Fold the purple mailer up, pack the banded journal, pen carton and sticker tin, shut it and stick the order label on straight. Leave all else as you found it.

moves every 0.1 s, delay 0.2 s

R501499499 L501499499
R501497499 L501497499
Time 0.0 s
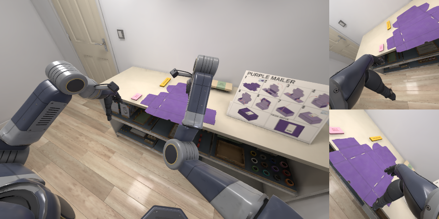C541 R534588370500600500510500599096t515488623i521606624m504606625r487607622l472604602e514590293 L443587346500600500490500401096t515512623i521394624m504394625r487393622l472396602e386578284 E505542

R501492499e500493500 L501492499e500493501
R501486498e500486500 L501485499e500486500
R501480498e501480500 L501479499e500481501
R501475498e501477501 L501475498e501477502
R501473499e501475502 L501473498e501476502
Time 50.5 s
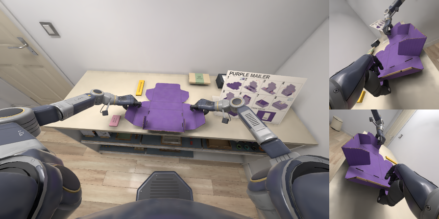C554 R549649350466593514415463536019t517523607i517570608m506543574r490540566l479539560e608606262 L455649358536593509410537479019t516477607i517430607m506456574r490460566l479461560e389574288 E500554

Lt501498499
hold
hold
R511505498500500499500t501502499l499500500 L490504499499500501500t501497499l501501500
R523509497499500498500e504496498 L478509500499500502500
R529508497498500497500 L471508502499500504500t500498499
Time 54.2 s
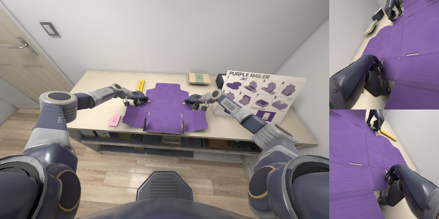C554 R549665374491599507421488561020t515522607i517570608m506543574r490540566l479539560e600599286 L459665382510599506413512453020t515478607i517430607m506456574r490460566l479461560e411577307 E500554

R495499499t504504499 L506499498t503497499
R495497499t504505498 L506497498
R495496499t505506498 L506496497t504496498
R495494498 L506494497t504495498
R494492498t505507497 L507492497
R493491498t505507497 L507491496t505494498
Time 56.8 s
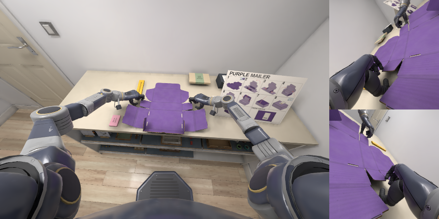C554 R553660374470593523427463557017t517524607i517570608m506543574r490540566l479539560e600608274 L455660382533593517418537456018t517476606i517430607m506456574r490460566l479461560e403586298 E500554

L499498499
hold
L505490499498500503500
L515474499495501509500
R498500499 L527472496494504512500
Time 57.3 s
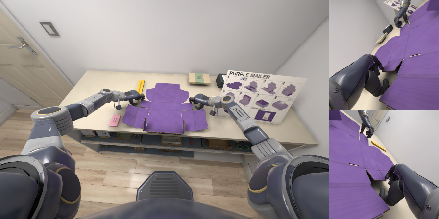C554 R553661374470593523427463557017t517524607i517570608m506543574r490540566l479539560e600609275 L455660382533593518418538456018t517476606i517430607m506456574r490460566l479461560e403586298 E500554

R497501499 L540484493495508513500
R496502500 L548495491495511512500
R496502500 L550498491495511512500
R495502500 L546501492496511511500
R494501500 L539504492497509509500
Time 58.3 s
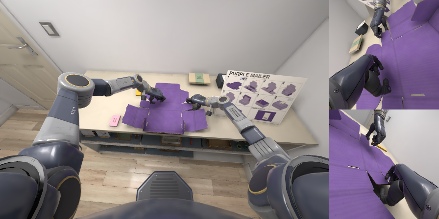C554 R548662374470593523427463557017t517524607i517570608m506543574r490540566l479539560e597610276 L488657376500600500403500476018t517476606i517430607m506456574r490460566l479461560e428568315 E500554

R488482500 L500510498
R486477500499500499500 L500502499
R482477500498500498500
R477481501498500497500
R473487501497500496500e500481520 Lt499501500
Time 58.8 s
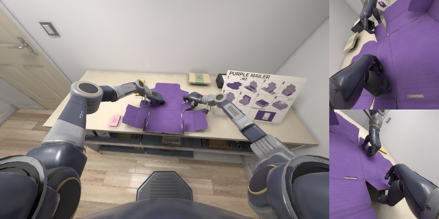C554 R542656375471593522426464557018t517524607i517570608m506543574r490540566l479539560e599606278 L489666376500600500403500477017t517476606i517431607m506456574r490460566l479461560e431575315 E500554

R471493502496501495500 Li499499501
R471500502496503495500t500500499
R473509502497505495500
R477516501496506495500 Li499498502
R482522501496508496500e486492518
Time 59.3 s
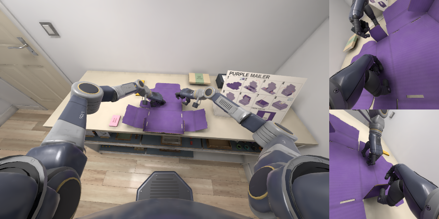C554 R528651376479596517425473561018t517524607i517570608m506543574r490540566l479539560e599597288 L489666376500600500403500477018t517477606i517431607m506456574r490460566l479461560e431575315 E500554

R488526502497510497500
R493523501498508498500 L499496499t500499500i499498502
R496517499499504499500 L499487499
R498510499t500499501 L500485499i500499500
R500508497 L500492499i500501499
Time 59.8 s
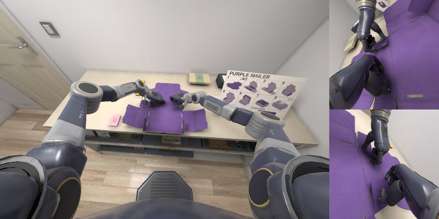C554 R520663377487598512433482572018t517524606i517570608m506543574r490540566l479539560e592594296 L489665376500600500403500477019t516477606i517430608m506456574r490460566l479461560e431574315 E500554

Rt501498504
Rt501497504 Li500501499
hold
R499508498
Rt500496504 L499496499
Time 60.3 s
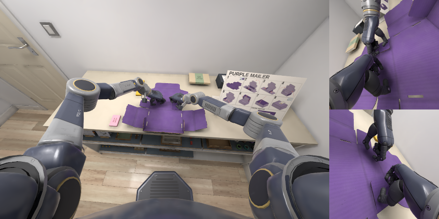C554 R520664378488598512434483573016t517525604i517570608m506543574r490540566l479539560e591595297 L489661376500600500403500477018t516476606i517430608m506456574r490460566l479461560e430572316 E500554

Rt500496505 L497481500500499499500
L491468502501498498500
Rt500496505 L476474504503495494500e471483492
Rt500496506 L462488505504491490500
Rt500495506 L453498507504489488500
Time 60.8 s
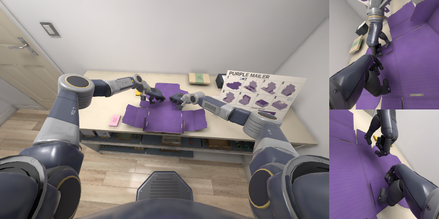C554 R519664378488599512434483573017t517525604i517570608m506543574r490540566l479539560e591594297 L487654377501600501403501476018t516476606i517430608m506456574r490460566l479461560e426566315 E500554

L451502508504489487500
Rt500495506 L454505507504490487500
Rt500495505 L461507506505491489500
L475514504504494491500
Rt501494505 L489520502503497493500
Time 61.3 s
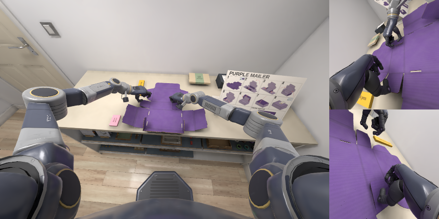C554 R520663379488599512434483573017t517524606i517570608m506543574r490540566l479539560e592594298 L465651381522597511412524459018t516476606i517430608m506456574r490460566l479461560e405573304 E500554

L499523501502499496500
L504520500502500497500
L510512499
L515503499
L516490499
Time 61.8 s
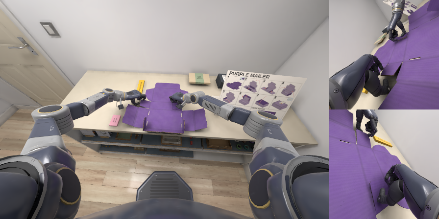C554 R520663379488599512434483573018t517524607i517570608m506543574r490540566l479539560e591594298 L459661382533593518418537456018t516476606i517430608m506456574r490460566l479461560e405586299 E500554

L515481499
L516478499499500502500
L520479498498500503500
Rt500494504 L525483498498500504500t501500500
L528489499497500505500
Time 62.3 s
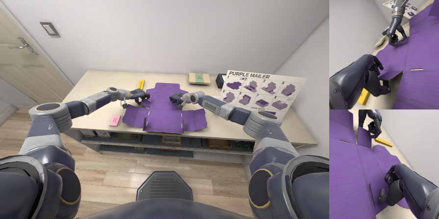C554 R520663379488599512434483573018t517524607i517570608m506543574r490540566l479539560e591594298 L467655382532593518418536456018t516476606i517430608m506456574r490460566l479461560e404582301 E500554

L529497499497498505500t501500500
L529504499497496505500
L526513499497494505500
L522519500497492506500
L516525500497491505500
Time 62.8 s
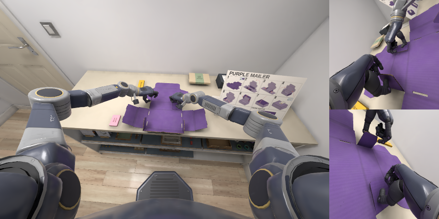C554 R520663379488599512434483573018t517524606i517570608m506543574r490540566l479539560e591594298 L481652381523596513417527452018t517477607i517430608m506456574r490460566l479461560e410572308 E500554

L511526501497491504500
L505517500498494502500
hold
hold
hold
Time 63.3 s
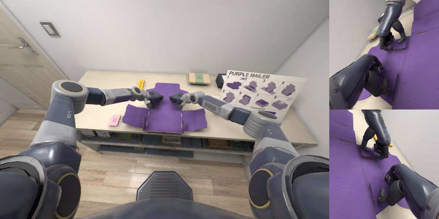C554 R519663379488599512434483573018t517524606i517570608m506543574r490540566l479539560e591594298 L488663381514599511423517439018t517476606i517430608m506456574r490460566l479461560e420571313 E500554

Rt500494504
Lt499500500
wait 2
Rt499495504
Rt499495503 L500501501
hold
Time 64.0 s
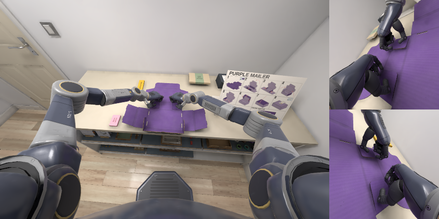C554 R519663379488599512434483573018t517524606i517570608m506543574r490540566l479539560e591594298 L488663381514598511423517439018t517476606i517430608m506456574r490460566l479461560e420571313 E500554

hold
Rt500495503
hold
Rt500496503
R500508497t500496503 L500500500501499500500
R502501496501498500500 L499496501506496501500
R503494496501496500500t500496502 L497491501511492502500t501501500
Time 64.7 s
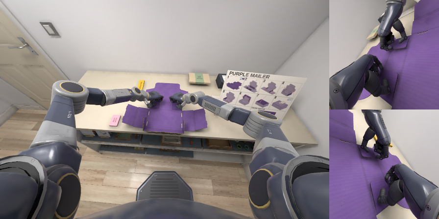C554 R519663379488599512434483573018t516524605i517570608m506543574r490540566l479539560e591594297 L488663381514598511423517439018t516476606i517430608m506456574r490460566l479461560e421571313 E500554

R504488497501496501500e506495498 L495487500512489502500
R505483497501496501500t500498501e506493499 L494486499511488501500
R505483497500496500500t500501500e505496498 L492486499510487500500t500500501
R506485497500495500500t500503500e504499498 L491486500509486499500
R507487498500495500500i500500499 L490488501506486498500e496497498
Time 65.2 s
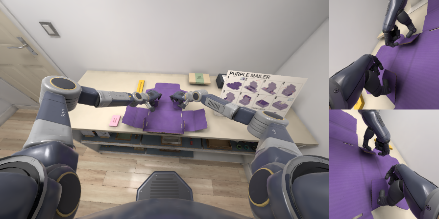C554 R521659377487598512429483569022t516520607i517570608m506543574r490540566l479539560e594592296 L486658381508595531434528430019t517477606i517430608m506456574r490460566l479461560e417566311 E500554

R509489498500495500500t500503499 L488488501504485498500t500499500e494501497
R511489497500495500500 L485489501501484497500e491505495
R514489497500495500500 L483490501499485495500e489503494
R516487497499495499500 L481487501497487494500e490493495
R517486497498493497500 L479484501494489494500
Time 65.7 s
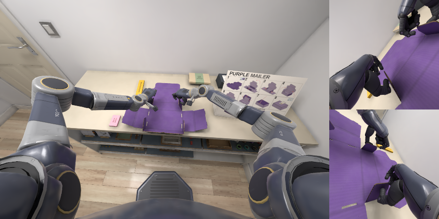C554 R526652376487598511423483562018t517524606i517570607m506543574r490540566l479539560e597591293 L478651383502592539458536417018t517476607i517430608m506456574r490460566l479461560e413565309 E500554

R515481497497490496500 L478479503492493496500
R513478496497489495500 L480478502491497497500
R509473496497487495500 L481475501490499498500e501460496
R505473496497486495500 L483475500491501499500e505461496
R501482497498491497500 L490483500495502499500e506474498
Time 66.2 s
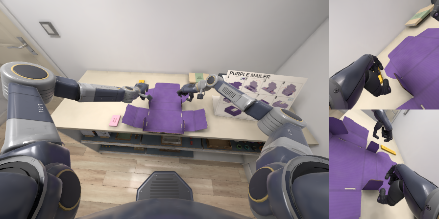C554 R535642374492600505413491548018t517524606i517570607m506543574r490540566l479539560e600586294 L467641384505596527473527407018t517476607i517430608m506456574r490460566l479461560e409553307 E500554

Le505492501
hold
R500500499500500500500
hold
hold
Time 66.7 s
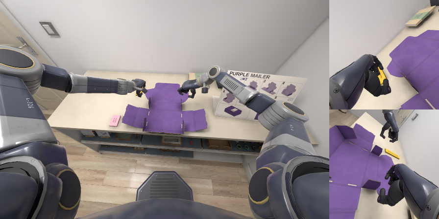C554 R535636374495600502408495539018t517524606i517570607m506543574r490540566l479539560e599581297 L464635384506598520472521406018t517476607i517430608m506456574r490460566l479461560e410542305 E500554

R500500498
L499499497
hold
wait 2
Le499505501
Le491514498
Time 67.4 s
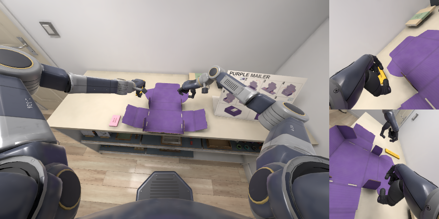C554 R536636373495600502408495539018t517524606i517570607m506543574r490540566l479539560e599581297 L464635383506598520472521406018t517476607i517430608m506456574r490460566l479461560e409542305 E500554

L500500499e485522495
Le484528494
Le483533492
L500499499500500500500e484536491
Le489539491
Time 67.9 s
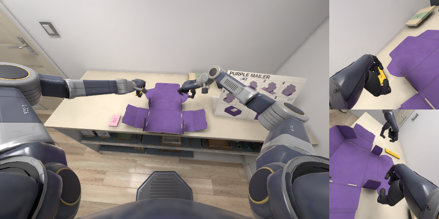C554 R536636373495600502408495539018t517524606i517570607m506543574r490540566l479539560e599581297 L464635383506598520472521406018t517476607i517430608m506456574r490460566l479461560e403550303 E500554

Le491539490
Le495541490
Le499545489
Le503545488
Le505536490
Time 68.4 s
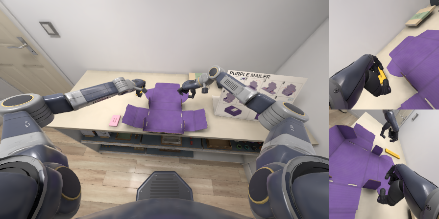C554 R536636373495600502408495539018t517524606i517570607m506543574r490540566l479539560e599581297 L464635383506598520472521406018t517476607i517430608m506456574r490460566l479461560e396571297 E500554

hold
hold
hold
Rt500498503i499505503m500501502
Rt501485512i499520507m499505514r500499506l500500502
Rt501466515i501537507m498534538r498514534l500501520
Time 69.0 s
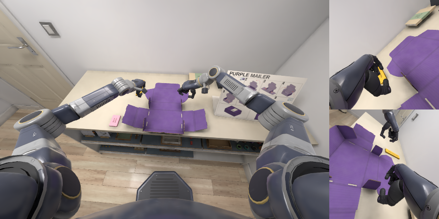C554 R536637373495600502408495539018t517524606i517570607m506543574r490540566l479539560e599581297 L464635384506598520472521406018t517476607i517430608m506456574r490460566l479461560e397585293 E500554

Rt499450503i502545501m498564537r494552548l496527543
Rt496455491i505539494m499578519r495585532l490568535
Rt496471485i504524491m500554499r500572508l488580507
Rt499488490i503511494m500525494r502540492l493557486
Rt501496495m500510495r502515493l500524484
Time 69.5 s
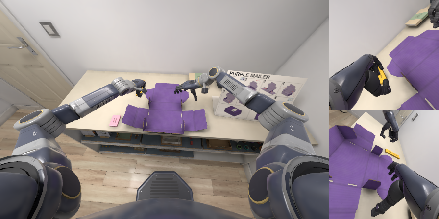C554 R536637373495600502408495538096t515471614i519623611m504613615r485603616l472582606e599581297 L464635384506598520472521406018t517476607i517430608m506456574r490460566l479461560e397585293 E500554

Rr500509495l502508492
Rm500504498l501505494 Lt500502502i500496502m500500502
Lt500514511i499480507m499493517r500501506l500501502
Lt500534513i501463506m498466537r498485534l500499520
Lt498550503i503455501m498436536r496447548l496474543
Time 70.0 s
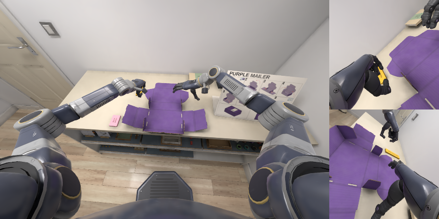C554 R536636373495600502408495538096t515464606i521629607m504630608r487631604l470623586e599581297 L464635384506598520472521406020t517477608i517428609m506456576r490460566l479461560e397585293 E500554

Lt497545491i505461494m499424517r497417532l490433536
Lt498529485i504476492m500447499r500430509l491420508
Lt499512490i502489494m500475494r501457490l492440483
Lm500489495r501482491l499473480
R500499498t500502501i500499501m500499501r500498502l501498503 Lt500499501i500501501m500498501r500496499l501495496
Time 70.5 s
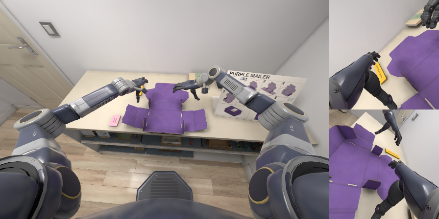C554 R536636373495600502408495539096t515464606i521629607m504630608r487631604l469624585e599581297 L464635384506598520472521406096t515534608i521373609m504377611r487382611l470391599e397585293 E500554

R489499488500501499500t500508507i500490508m500490508r500490509l502491510 L504500496495498501500t500492508i500510509m500508508r500509509l504508508
R474500473500503498500t500512510i500488510m500488510r500488510l502489511e507495496 L510500494488495502500t500488509i500511510m500512510r500511509l503508508
R466500465499504499500i500489509m500488509r500487510l502490509e507493497 L514500493484494503500t500488509i500512509m500512509r500512509l502510509
R465499463499504499500t500508505i500489508m500488508r500487508l501489509e503492500 L514499492483493503500t500491505i500514509m500512508r500511507l501505504
R464499464499504498500t500505503i500488508m500488508r500488507l500495503e499490504 L514499492483493503500i500507504m500506503r500505503l500506504
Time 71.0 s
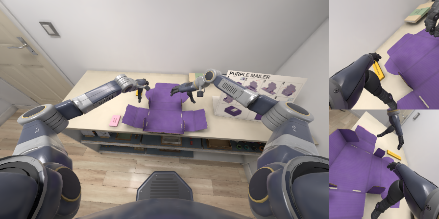C554 R528637366497600501409497541096t515472614i521620615m504621616r487621613l471615595e601580296 L467636382503600509476509403096t515528614i521380615m504381618r488381614l472386595e400583296 E500554

R464500464499504498500t500504502i500493504m500493504r500495503l500496503e495489508 L514500492483494503500t500496502i500506504m500506503r500505503
R469508469499503499500t500504502i500494503m500495503r500496502l500498502e493495508 L514501492483494503500t500496502i500503501
R476517476t500505503 L513501492484493504500t500495503i500502501m500501500
R485530485500501500500t500506503i500499500m500499500 L510500494489495503500t500495501i500507502m500504501
R494541492500501500500t500505501i500494502m500496500r500499501e491521500 Lt500498501i501500500m500500501l499497498
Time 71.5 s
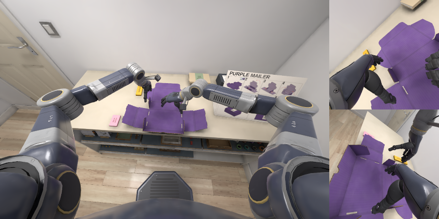C554 R510639349500600500412500547096t515481619i521608623m504608624r487609620l472606601e601575298 L474636376498597476489476404096t515518620i521391622m504391624r488390620l473396602e413576308 E500554

R499532497t500501501i500499500m500499500 Lt500492502i500504501m500502501
R499513498t500505502i500499501m500499501 Lt501484504i500507502m500504501
Rt500500501i500502499m500502500 Lt501501500i500498499m500500499
Rt500502501m500501500 Lt500506499i500496499m500498500l499498499
R501499500t500499500
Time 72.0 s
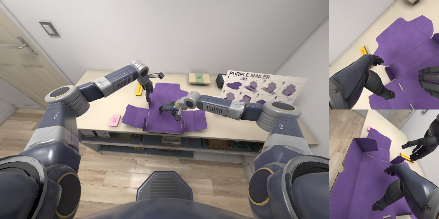C554 R507653346500600500412500548096t515487622i521606624m504606625r487608621l472605602e597582298 L476636375497595470492469405094t515505624i521398624m504394625r488390620l473396603e418575310 E500554

Lm500498500l499497498
hold
L500499499
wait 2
R500508499 L500510499
R500517499 L500521499
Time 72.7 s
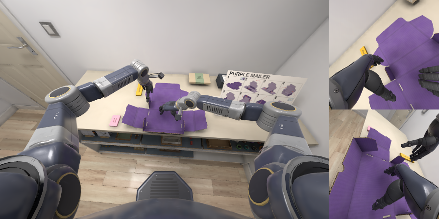C554 R507653346500600500412500548096t515487623i521602625m504607625r487608621l472605602e597582298 L476636375497595470492470405096t515515622i521392623m504391624r488390620l472396602e418575310 E500554

R500520498 L500523498
R499519499 L500518497
R499518499 L499512494500500500500
R500516498e495506501 L499506492
R502517497i500505498 L499500490
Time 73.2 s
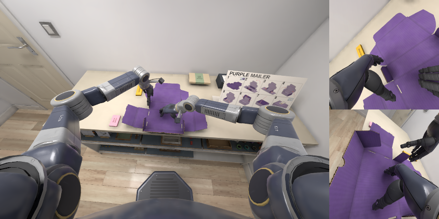C554 R507661346500600500412500548096t515487623i521602625m504607625r487608621l472605602e596587297 L476645375497595469492469405096t515515622i521392623m504391624r488390620l472396602e419580310 E500554

R502519498i501506498 L499495489
Ri501507498m500502502 L498491487500500500500
Rt500503501i501507497 L498490484m500504501e487494495
Rt500504502i500503499 L499490481500500500500m500507501
Rt500505502i500499500m499505503 L499490479m500510502
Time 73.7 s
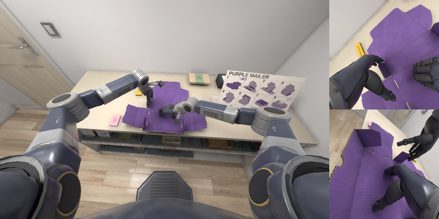C554 R506662348497600502412497548096t515484622i521606624m505604623r487608621l472605602e595588299 L475644371497595470492470405096t515515622i521392623m504386623r488390620l472396602e415581309 E500554

Rt500506502 L498492481500500500500m500502500
Ri500498501m499505503 L498494482m500499500
Rt500506502 L498497481500500500500
L498500480e489499493
Rt500506502m498505501 L498503481
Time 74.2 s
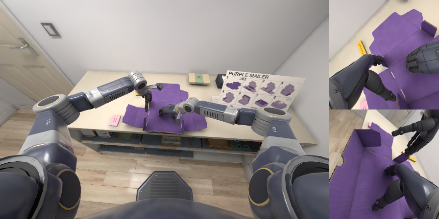C553 R506662348497600503412496548096t515485622i521607624m505605625r487608621l472605602e595589299 L474640360497596471492471404096t515514622i521392623m504392624r488390620l472396602e408580306 E500554

L498505482500500500500
Rt501506502m498506501 L498506484
Rt501507502 L498507487500500500500
L499508489
Rm498506500 L499507492
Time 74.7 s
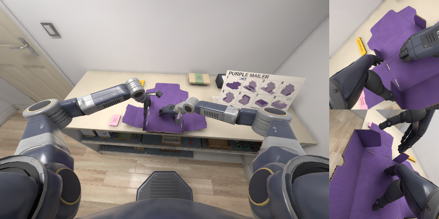C553 R506662348496600503412495548096t515486622i521607624m504606625r487608621l472605602e595589299 L474641349497596473493472404096t515514622i521392623m504391624r488390620l472395602e403581301 E500554

Rm498506500 L499505496
hold
Rt501508502m498506500
hold
Rt501508503m498507500
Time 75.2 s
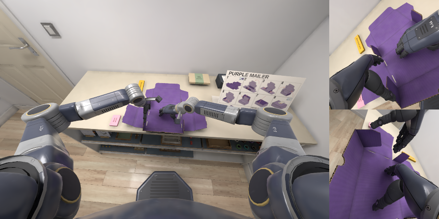C553 R506662348497600503412496548096t515486622i521607624m504606625r487608621l472605602e595588299 L473643345497596473492472404096t515515622i521392623m504391624r488390620l472395602e401583299 E500554

hold
Rt501509503 L499501502
L499502504
L499502504
hold
hold
